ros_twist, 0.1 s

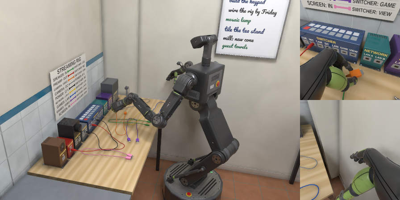R 469 -214 980, 13 46 -88, 95 -30 -2, 96, tips 15 -12 123, 21 106 124, 4 106 125, -13 107 122, -28 104 102. L 546 412 882, 55 -27 -79, -44 -90 0, 6, tips 17 -32 125, 15 -62 126, 7 -45 63, -10 -43 56, -22 -42 51. Base. Camera -856 1654 1826, 58 -70 -42, -75 -66 4

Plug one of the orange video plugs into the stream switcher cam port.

right_twist: {linear: {x: 0.000, y: 0.000, z: 0.000}, angular: {x: 0.00, y: 0.00, z: 0.00}}
right_gripper: {position: 0.096}
right_thumb: {thumb_x: 0.000, thumb_y: 0.000, thumb_z: 0.000}
right_index: {index_x: 0.000, index_y: 0.000, index_z: 0.000}
right_middle: {middle_x: 0.000, middle_y: 0.000, middle_z: 0.000}
right_ring: {ring_x: 0.000, ring_y: 0.000, ring_z: 0.000}
right_little: {little_x: 0.000, little_y: 0.000, little_z: 0.000}
left_twist: {linear: {x: -0.052, y: 0.110, z: 0.027}, angular: {x: -0.01, y: 0.00, z: 0.71}}
left_gripper: {position: 0.000}
left_thumb: {thumb_x: 0.000, thumb_y: 0.020, thumb_z: 0.020}
left_index: {index_x: -0.002, index_y: -0.017, index_z: 0.018}
left_middle: {middle_x: 0.000, middle_y: 0.000, middle_z: 0.000}
left_ring: {ring_x: 0.000, ring_y: 0.000, ring_z: 0.000}
left_little: {little_x: 0.000, little_y: 0.000, little_z: 0.000}
cmd_vel: {linear: {x: 0.000, y: 0.000}, angular: {z: 0.00}}
